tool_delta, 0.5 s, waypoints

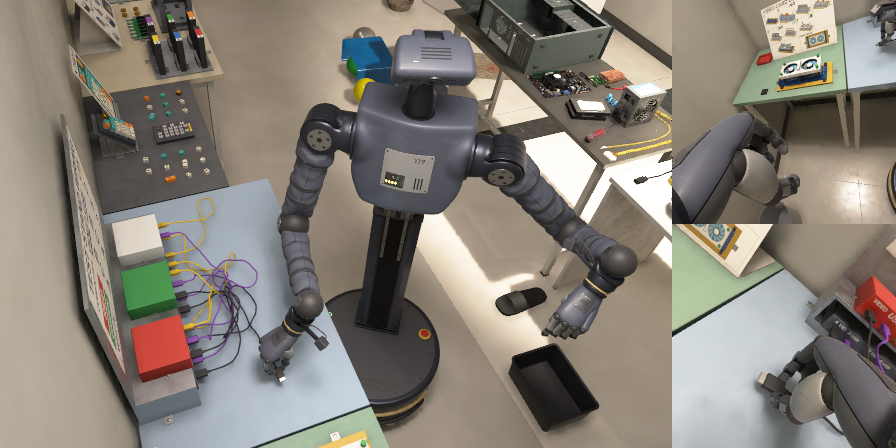R -82 1377 730, 3 100 -6, -87 0 -49, 5, tips 15 34 124, 15 62 125, 7 45 63, -10 42 56, -22 42 51. L 566 1130 729, -16 98 12, 61 0 79, 16, tips 15 -25 124, 15 -70 125, 6 -43 74, -10 -40 66, -21 -39 60. Base. Camera 1423, 4 74 67, 100 -5 0

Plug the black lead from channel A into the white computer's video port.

R431502454498503525495t502516494i503482493m500500500r500501500l500500500 L500500500500500500501t500500500i500500500m500500500r500500500l500500500 B500500500
